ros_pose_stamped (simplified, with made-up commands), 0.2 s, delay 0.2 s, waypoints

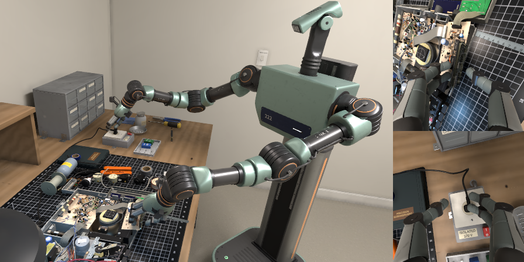R 557 -633 89, 35 -38 -85, -80 -60 -6, 36, tips 0 -28 145, 12 27 146, -12 24 143. L 702 -38 45, 20 -49 -85, -82 39 -42, 28, tips 0 23 145, 12 -22 146, -12 -22 146. Camera 1020 545 668, -59 -69 -42, -79 61 10
right_pose: {position: {x: 0.5575, y: -0.6333, z: 0.0887}, orientation: {x: 0.857, y: -0.438, z: 0.254, w: 0.094}}
right_gripper: {position: 0.0361}
right_thumb: {thumb_x: 0.0000, thumb_y: -0.0276, thumb_z: 0.1454}
right_index: {index_x: 0.0115, index_y: 0.0270, index_z: 0.1464}
right_middle: {middle_x: -0.0115, middle_y: 0.0242, middle_z: 0.1432}
left_pose: {position: {x: 0.7021, y: -0.0381, z: 0.0447}, orientation: {x: 0.479, y: -0.832, z: 0.275, w: 0.036}}
left_gripper: {position: 0.0276}
left_thumb: {thumb_x: 0.0000, thumb_y: 0.0230, thumb_z: 0.1454}
left_index: {index_x: 0.0115, index_y: -0.0218, index_z: 0.1464}
left_middle: {middle_x: -0.0115, middle_y: -0.0218, middle_z: 0.1464}

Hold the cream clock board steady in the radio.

right_pose: {position: {x: 0.5590, y: -0.6291, z: 0.0613}, orientation: {x: 0.857, y: -0.444, z: 0.247, w: 0.079}}
right_gripper: {position: 0.0407}
right_thumb: {thumb_x: 0.0000, thumb_y: -0.0279, thumb_z: 0.1449}
right_index: {index_x: 0.0115, index_y: 0.0263, index_z: 0.1459}
right_middle: {middle_x: -0.0115, middle_y: 0.0350, middle_z: 0.1515}
left_pose: {position: {x: 0.7044, y: -0.0392, z: 0.0433}, orientation: {x: 0.480, y: -0.833, z: 0.273, w: 0.037}}
left_gripper: {position: 0.0279}
left_thumb: {thumb_x: 0.0000, thumb_y: 0.0229, thumb_z: 0.1458}
left_index: {index_x: 0.0115, index_y: -0.0216, index_z: 0.1461}
left_middle: {middle_x: -0.0115, middle_y: -0.0216, middle_z: 0.1461}
